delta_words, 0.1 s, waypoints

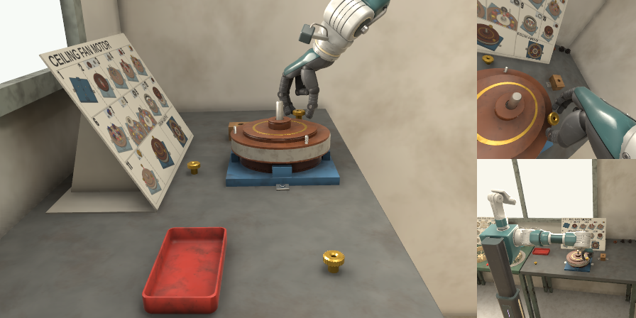R 124 234 940, 0 100 -1, -68 0 73, 37, tips 15 21 124, 23 73 125, 6 73 125, -10 41 66, -22 39 59. Base. Camera 332, -1 34 94, 100 4 0

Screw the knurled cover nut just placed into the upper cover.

R left 1 away 1 tipaway 0 close 9t500504500i500495500m500495500r500500500l500500500 B500500500
